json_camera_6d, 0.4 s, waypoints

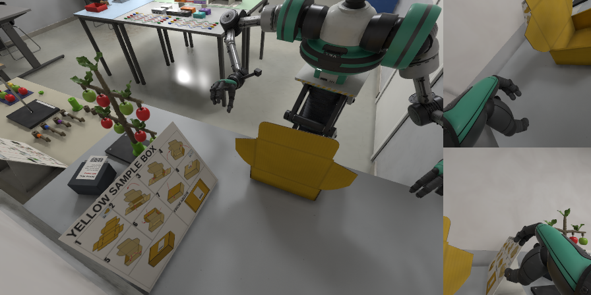R 5 -158 773, -12 95 -28, -61 -30 -73, 57, tips 15 11 124, 24 83 125, 6 83 125, -10 40 66, -21 39 60. L 584 117 606, -12 73 67, 85 -27 45, 47, tips 15 -16 124, 24 -78 125, 6 -78 125, -9 -40 66, -21 -39 60. Base. Camera 1497, -6 -66 -75
{"right": {"position": [0.005, -0.158, 0.773], "rotation": [0.781, -0.089, -0.618, -0.613, -0.295, -0.733], "gripper": 0.057, "thumb": [0.015, 0.011, 0.124], "index": [0.024, 0.083, 0.125], "middle": [0.006, 0.083, 0.125], "ring": [-0.010, 0.040, 0.066], "little": [-0.021, 0.039, 0.060]}, "left": {"position": [0.584, 0.117, 0.606], "rotation": [-0.506, -0.629, 0.590, 0.854, -0.268, 0.446], "gripper": 0.047, "thumb": [0.015, -0.016, 0.124], "index": [0.024, -0.078, 0.125], "middle": [0.006, -0.078, 0.125], "ring": [-0.009, -0.040, 0.066], "little": [-0.021, -0.039, 0.060]}, "base": [0.000, 0.000, 0.000]}

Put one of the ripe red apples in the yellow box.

{"right": {"position": [-0.032, -0.174, 0.763], "rotation": [0.518, -0.127, -0.846, -0.764, -0.513, -0.391], "gripper": 0.057, "thumb": [0.015, 0.011, 0.124], "index": [0.024, 0.083, 0.125], "middle": [0.006, 0.083, 0.125], "ring": [-0.010, 0.040, 0.066], "little": [-0.022, 0.039, 0.059]}, "left": {"position": [0.584, 0.117, 0.606], "rotation": [-0.506, -0.629, 0.590, 0.854, -0.268, 0.446], "gripper": 0.047, "thumb": [0.015, -0.016, 0.124], "index": [0.024, -0.078, 0.125], "middle": [0.006, -0.078, 0.125], "ring": [-0.009, -0.040, 0.066], "little": [-0.021, -0.039, 0.060]}, "base": [0.000, 0.000, 0.000]}
